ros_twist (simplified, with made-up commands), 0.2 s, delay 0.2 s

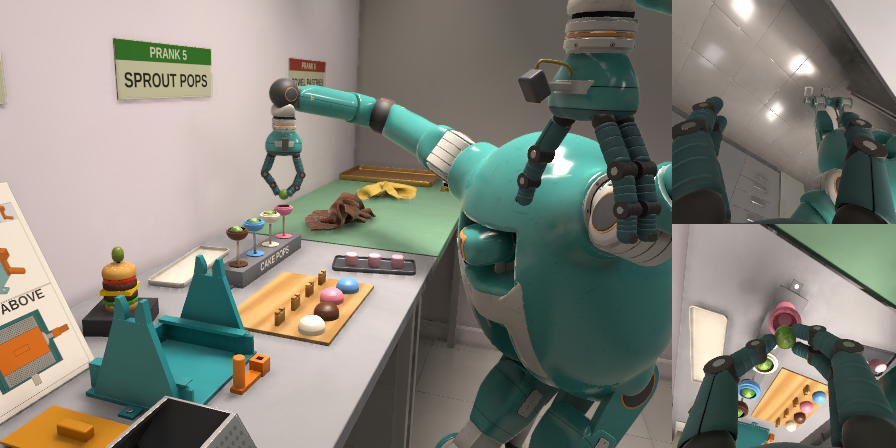R 402 -498 1012, 1 0 -100, -99 17 -1, 15, tips 0 -16 145, 12 16 147, -12 16 147. L 345 398 1166, 0 0 -100, 0 -100 0, 126, tips 0 75 145, 12 -74 147, -12 -74 147. Base. Camera 758 812 1283, -35 -90 -26, -94 35 3

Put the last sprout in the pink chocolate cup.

right_twist: {linear: {x: -0.003, y: -0.013, z: -0.042}, angular: {x: 0.00, y: 0.00, z: 0.00}}
right_gripper: {position: 0.000}
right_thumb: {thumb_x: 0.000, thumb_y: 0.000, thumb_z: 0.000}
right_index: {index_x: 0.000, index_y: 0.000, index_z: 0.000}
right_middle: {middle_x: 0.000, middle_y: -0.008, middle_z: 0.000}
left_twist: {linear: {x: 0.000, y: 0.000, z: 0.000}, angular: {x: 0.00, y: 0.00, z: 0.00}}
left_gripper: {position: 0.126}
left_thumb: {thumb_x: 0.000, thumb_y: 0.000, thumb_z: 0.000}
left_index: {index_x: 0.000, index_y: 0.000, index_z: 0.000}
left_middle: {middle_x: 0.000, middle_y: 0.000, middle_z: 0.000}
cmd_vel: {linear: {x: 0.000, y: 0.000}, angular: {z: 0.00}}
